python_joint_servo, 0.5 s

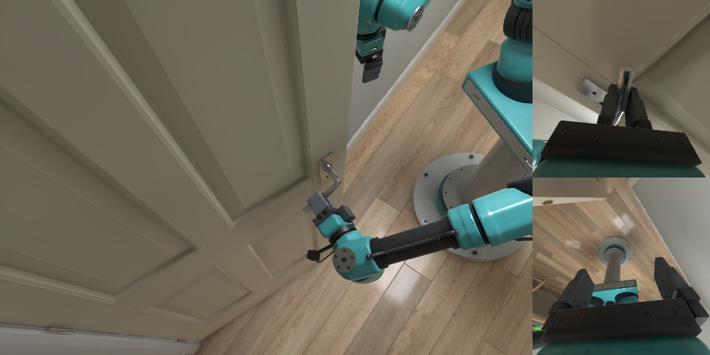R joints -19 20 99 -20 69 28, 569 -203 1143, 0 0 -100, 0 -100 0, 94. L joints -2 60 58 70 70 4, 787 31 994, 14 -98 -11, 49 -3 87, 17. Camera 907 357 1907, -2 -43 -90, -93 35 -14
right.servo_j([-0.328, 0.356, 1.723, -0.356, 1.201, 0.481])
right.gripper.move(0.094)
left.servo_j([-0.027, 1.039, 1.010, 1.223, 1.215, 0.070])
left.gripper.move(0.017)

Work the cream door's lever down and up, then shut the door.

right.servo_j([-0.328, 0.357, 1.722, -0.355, 1.201, 0.481])
left.servo_j([-0.041, 1.008, 1.016, 1.210, 1.171, -0.273])
left.gripper.move(0.000)
